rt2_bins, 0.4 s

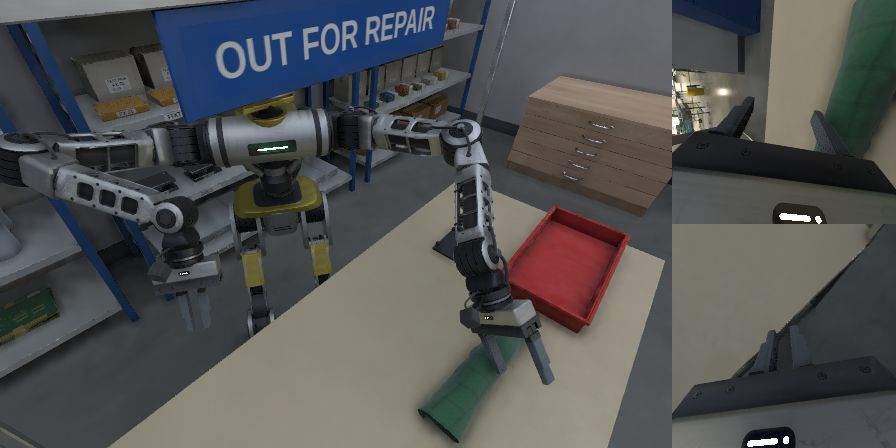R 464 -190 120, 47 0 -88, 0 -100 0, 18. L 680 361 101, 71 20 -67, -62 -26 -74, 80. Base. Camera 880 -18 668, -75 17 -64, 23 97 0

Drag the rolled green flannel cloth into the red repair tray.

0 128 128 128 128 128 128 213 102 118 119 108 199 143 71 128 128 128
